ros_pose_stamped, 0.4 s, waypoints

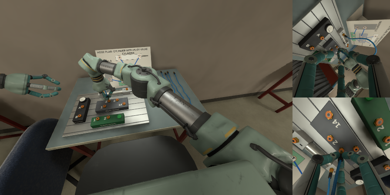R 563 163 107, 6 -1 -100, -35 94 -3, 7, tips 0 -12 145, 9 5 145, -11 6 146. L 547 381 231, 33 -69 -65, 92 8 38, 44, tips 0 30 147, 26 -15 147, -26 -15 147. Base. Head -10 48. Camera 104 -10 574, 66 -12 -75, -17 -98 0
right_pose: {position: {x: 0.5635, y: 0.1631, z: 0.1073}, orientation: {x: -0.178, y: 0.984, z: -0.012, w: 0.028}}
right_gripper: {position: 0.0074}
right_thumb: {thumb_x: 0.0000, thumb_y: -0.0124, thumb_z: 0.1455}
right_index: {index_x: 0.0087, index_y: 0.0054, index_z: 0.1450}
right_middle: {middle_x: -0.0110, middle_y: 0.0057, middle_z: 0.1459}
left_pose: {position: {x: 0.5466, y: 0.3807, z: 0.2310}, orientation: {x: 0.666, y: 0.616, z: -0.126, w: 0.401}}
left_gripper: {position: 0.0443}
left_thumb: {thumb_x: 0.0000, thumb_y: 0.0301, thumb_z: 0.1469}
left_index: {index_x: 0.0264, index_y: -0.0148, index_z: 0.1466}
left_middle: {middle_x: -0.0259, middle_y: -0.0151, middle_z: 0.1467}
base: {forward: 0.0000, left: 0.0000, turn_left: 0.000}
head: {pan: -0.175, tilt: 0.838}

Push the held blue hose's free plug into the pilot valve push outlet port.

right_gripper: {position: 0.0000}
right_thumb: {thumb_x: 0.0000, thumb_y: 0.0019, thumb_z: 0.1381}
right_index: {index_x: -0.0084, index_y: -0.0055, index_z: 0.1340}
right_middle: {middle_x: 0.0085, middle_y: -0.0047, middle_z: 0.1336}
left_pose: {position: {x: 0.5465, y: 0.3807, z: 0.2311}, orientation: {x: 0.666, y: 0.616, z: -0.126, w: 0.401}}
left_thumb: {thumb_x: 0.0000, thumb_y: 0.0302, thumb_z: 0.1469}
left_index: {index_x: 0.0265, index_y: -0.0148, index_z: 0.1465}
left_middle: {middle_x: -0.0253, middle_y: -0.0146, middle_z: 0.1466}
